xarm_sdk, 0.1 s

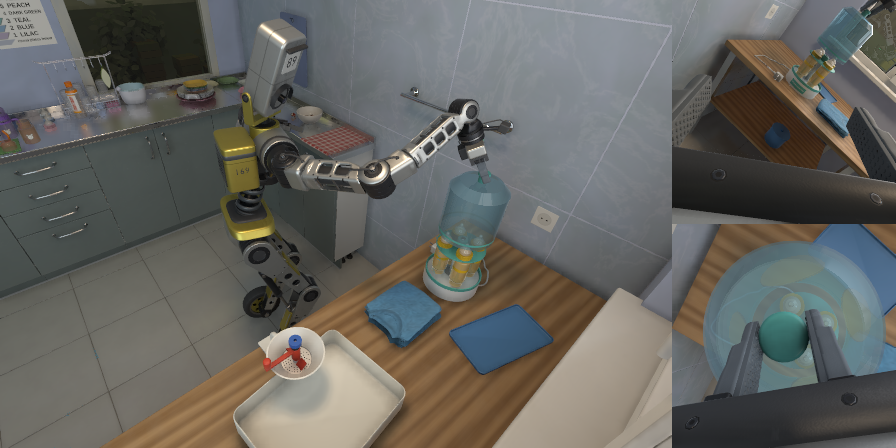R 548 -516 458, 41 -29 -87, -58 -82 0, 35. L 252 307 305, 62 -78 -7, -70 -60 40, 110. Base. Camera -244 -1154 988, 35 70 -62, 91 -42 3
right.set_servo_cartesian([547.9, -516.0, 458.1, 179.8, -30.0, -35.3])
right.set_gripper_position(268)
left.set_servo_cartesian([251.8, 306.8, 305.4, 99.9, -66.1, 29.6])
left.set_gripper_position(850)
base.move(0.0, 0.0, 0.0)

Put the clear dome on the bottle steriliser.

right.set_servo_cartesian([546.3, -517.2, 424.1, 179.9, -29.9, -35.5])
right.set_gripper_position(3)
left.set_servo_cartesian([251.6, 306.8, 305.5, 99.9, -66.1, 29.6])
